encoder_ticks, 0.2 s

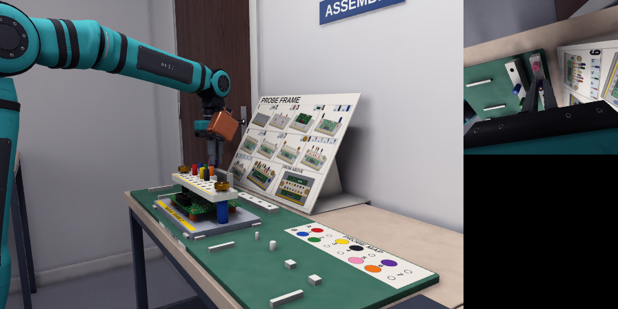R joints -18 6 96 0 78 112, 687 199 81, 0 -1 -100, 100 -7 0, 11. Camera 178 -729 265, 51 84 -16, 85 -52 -3
1846,2117,3138,2044,2935,3318,11

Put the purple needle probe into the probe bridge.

1847,2112,3098,2044,2980,3317,0
